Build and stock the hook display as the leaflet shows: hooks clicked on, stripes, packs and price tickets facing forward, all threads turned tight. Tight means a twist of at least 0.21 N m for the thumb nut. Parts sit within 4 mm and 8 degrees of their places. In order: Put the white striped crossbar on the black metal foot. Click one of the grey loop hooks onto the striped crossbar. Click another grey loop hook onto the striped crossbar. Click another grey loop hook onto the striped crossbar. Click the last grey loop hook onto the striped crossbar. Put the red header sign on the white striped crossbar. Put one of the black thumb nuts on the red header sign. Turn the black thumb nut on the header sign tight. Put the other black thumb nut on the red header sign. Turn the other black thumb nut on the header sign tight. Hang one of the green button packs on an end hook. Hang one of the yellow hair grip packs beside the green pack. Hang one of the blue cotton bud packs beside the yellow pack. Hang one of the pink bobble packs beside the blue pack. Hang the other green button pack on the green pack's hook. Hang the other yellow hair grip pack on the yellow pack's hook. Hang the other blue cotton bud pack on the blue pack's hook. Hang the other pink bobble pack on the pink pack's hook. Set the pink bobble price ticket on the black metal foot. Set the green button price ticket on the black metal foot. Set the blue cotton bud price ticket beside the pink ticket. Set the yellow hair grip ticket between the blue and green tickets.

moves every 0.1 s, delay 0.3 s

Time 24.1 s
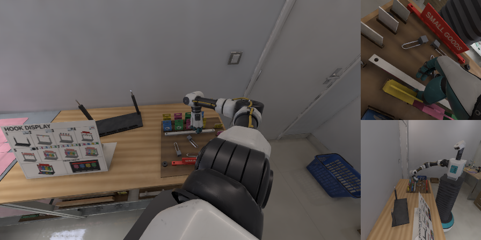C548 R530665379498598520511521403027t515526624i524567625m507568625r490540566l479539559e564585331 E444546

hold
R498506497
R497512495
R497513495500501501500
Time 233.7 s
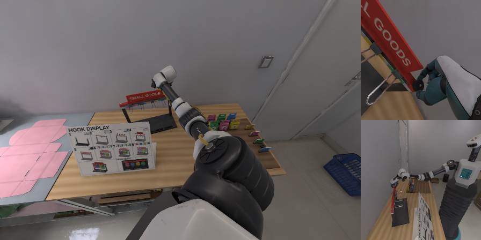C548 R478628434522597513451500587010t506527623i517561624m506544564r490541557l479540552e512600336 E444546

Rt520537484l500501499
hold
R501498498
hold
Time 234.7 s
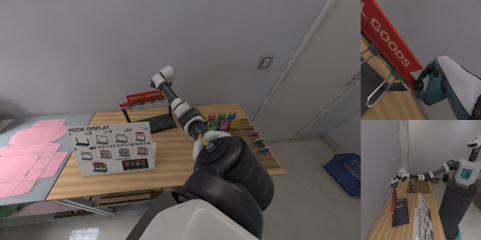C548 R478628434522597513450499587014t507525624i516563624m506545563r490543556l478542551e511600336 E444546

Rt505494501i499511501m500500506r500498506l500499504
Rt504499501i500504501m500500506r500499504l500499503
R500491498i500499500m500500506r500500503l501499506
R500480498t502502500m500500505r500500502
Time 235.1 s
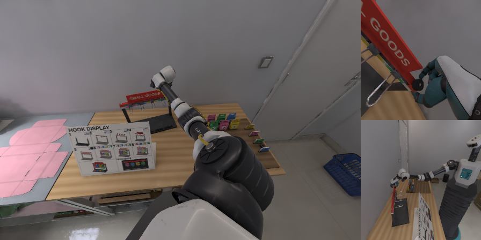C548 R478628434522597513451500587028t511516624i515576625m506543566r490541558l478540553e511600336 E444546

R509473498500502500500m500500504r500500502
R526474498500506500500r500500502
R543485498500509500500r500500502
R554503496500512499500r500500502
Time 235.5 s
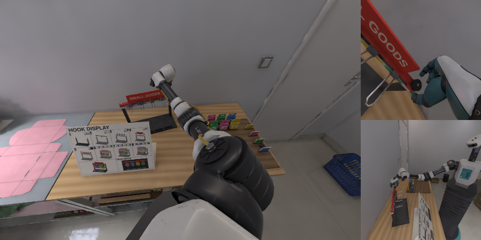C548 R478623434522597513451499587028t514517624i515576625m506543573r490540563l479539558e512598337 E444546

R557518495499513498500r500500502
R554527493499513498500
R549529493499512499500
R543527492499511499500
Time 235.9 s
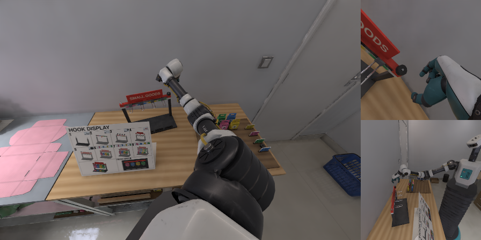C548 R496621433525596510464500593028t515517624i515576625m506544574r490540565l479539559e531598337 E444546

R535522493499509499500
R529519494499507499500
R520512496500505499500
R509505497
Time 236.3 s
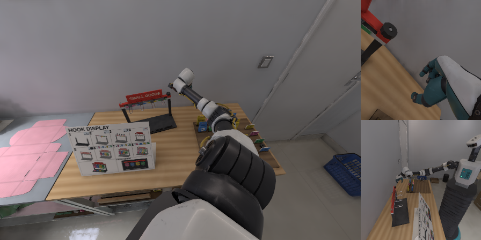C548 R516633430528596504481502598028t515517624i515576625m506544574r490540566l479539559e548595334 E444546

hold
hold
hold
B500500497
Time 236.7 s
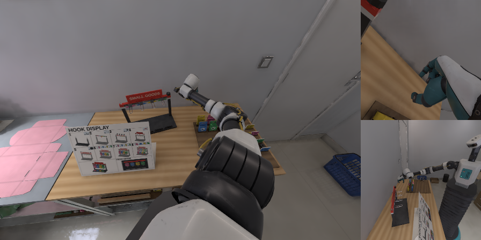C548 R523638430529596502486502599028t515517624i515576625m506544574r490540566l479539559e552594333 E444546

B501502487
B503504472
B505506458
B506508446
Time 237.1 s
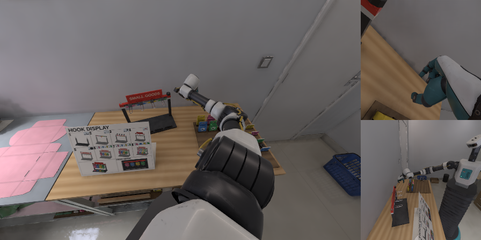C548 R523638429529596502486502599028t515517624i515576625m506544574r490540566l479539559e553594332 E444546

B506509438
B507510432
B507510429
B508510427
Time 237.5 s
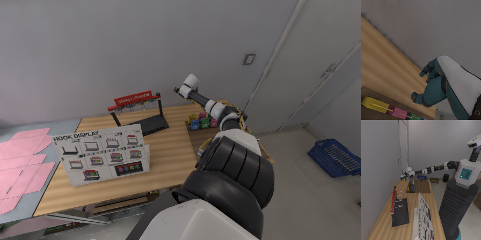C548 R523638429529596502486502599028t515517624i515576625m506544574r490540566l479539559e554594331 E444546

B507509433
B506508439
B505507448
B504506459
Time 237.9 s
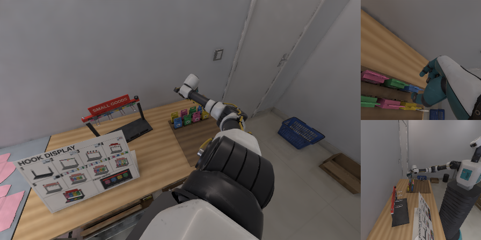C548 R523638430529596502486502599028t515517624i515576625m506544574r490540566l479539559e554594332 E444546

B503504474
B501502489
hold
hold
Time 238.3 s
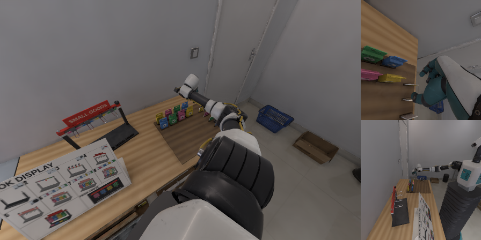C548 R523638430529596502486502599028t515517624i515576625m506544574r490540566l479539559e552594333 E444546

hold
hold
R510505496500502500500
R522513494500505499500
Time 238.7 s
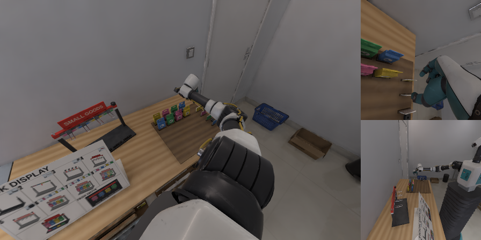C548 R523638430529596502486502599028t515517624i515576625m506544574r490540566l479539559e552594333 E444546

R535521491499508499500
R544526489499510499500
R551530487500512499500
R554532485500512499500
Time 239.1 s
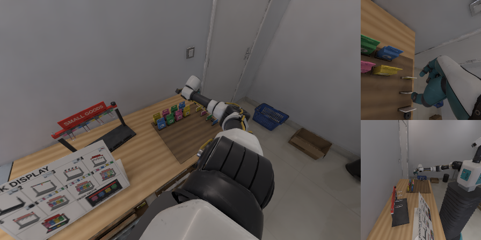C548 R529642428530596500491503600028t515517624i515576625m506544574r490540566l479539559e558591332 E444546

R552531484500511500500
R549530484501511501500
R539528487503509503500
R529527490504506503500
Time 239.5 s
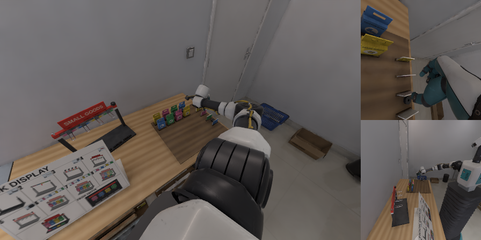C548 R550656423530595494508504600028t515517624i515576625m506544574r490540566l479539559e566584329 E444546

R516523494503503502500
R504519496
R498510498
hold
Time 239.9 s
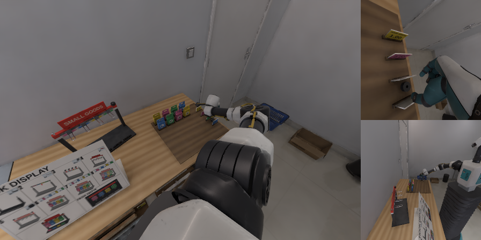C548 R566669419526596495519500598028t515517624i515576625m506544574r490540566l479539559e568590324 E444546

hold
hold
hold
R499507498
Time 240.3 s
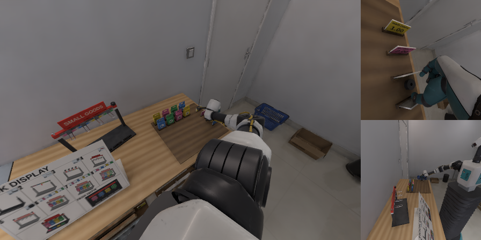C548 R566674419525597495519500598028t515517624i515576625m506544574r490540566l479539559e567595323 E444546

R499516498500501500500
R498518498
R498512499
R498506499
R499501498
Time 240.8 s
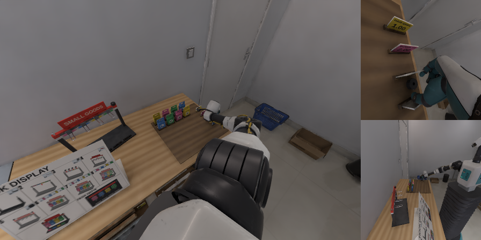C548 R566678419525597495520500598028t515517624i515576625m506544574r490540566l479539559e561602322 E444546

hold
Ri501499500
Rt500506500i501494500
Rt500502500i501498500
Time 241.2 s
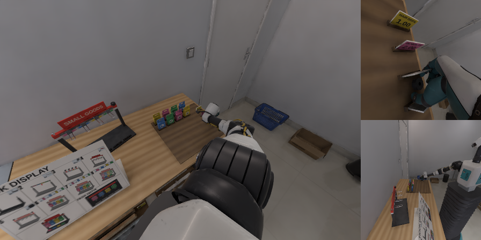C548 R566681419525597495520500598028t515517624i514577625m506544574r490540566l479539559e559604322 E444546

Rt500507499i501493499m500500499r500500499l500501499
Rt501511498i502488498m500500497r500500497l500500498
R499496498t501513498i502486498l501500497
R498484499500499499500t501510498i501489498m500500497r500500497l501500497
R497469499499499498500t500508498i500491498m500500497r500500497
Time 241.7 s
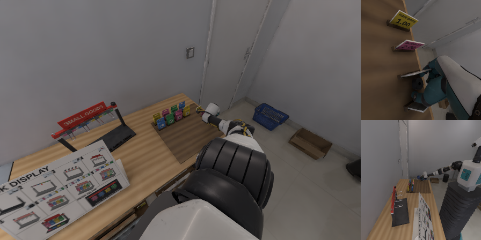C548 R566681419525597495520500598023t515521624i515574625m506544574r490540566l479539559e559604322 E444546

R491454499496499495500t500508498i501490498m500500497r500500497l500500498
R483446498493498491500m500500497r500500497l500500498
R470441496491495490500t500509498m500500497r500500497l500500498
R459442493490493490500i501490498m500500497l500501498
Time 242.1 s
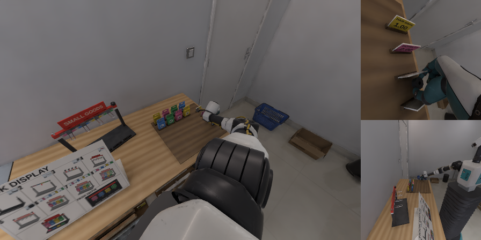C548 R565674419527596494519501598012t516528623i515567624m506544570r490540562l479539556e566594324 E444546

R449448490491489492500t500510498m500500497r500501498l500501498
R443455488492487494500e492484510
R444462485494485497500i501489497m500501498r500501498l500501499e493496505
R448467483495485500500e494508502
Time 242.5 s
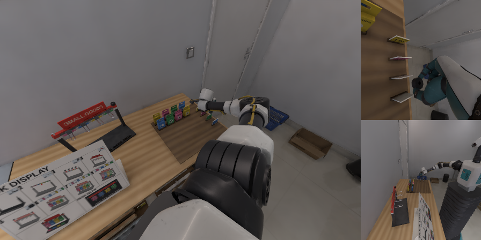C548 R552651417541590486512510599012t516528623i516567625m506544566r490540559l479540553e566572333 E444546

R448466482496484501500e495512500
R444468479497482502500t501511498m500501499r499501499l500501499e492525499
R445470480498481503500e486532499
R449472482498482504500
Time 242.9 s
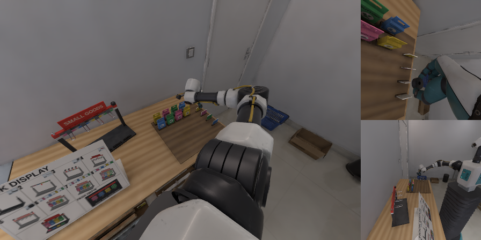C548 R529637412547587489491518598013t515528624i515567625m506545564r491541557l479541552e564574334 E444546

R456477485499484504500t500511497r500502499
R463483488499487504500
R476489492499491503500
R490494496t500507498i501493498
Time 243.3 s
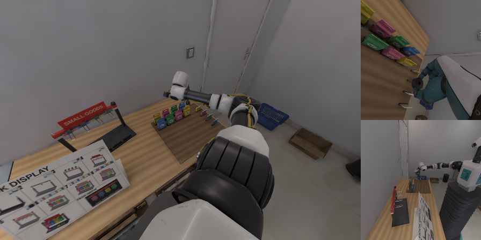C548 R507625405545589499464519591013t516528624i515567625m506546563r490542556l478542551e557587334 E444546

Rt499503499i500496499m500499501r500500501l500500501
Rm500499502r500499502
Rl501499502
Rm500500502r500499502
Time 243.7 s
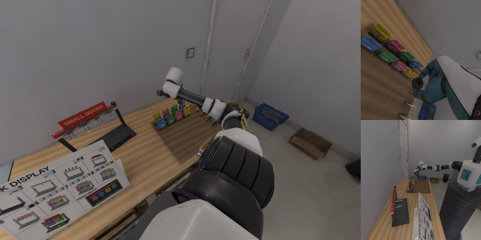C548 R499621402542591503454519587013t516528624i515567625m506546563r490543555l478542551e553591334 E444546

hold
R499499500
hold
hold
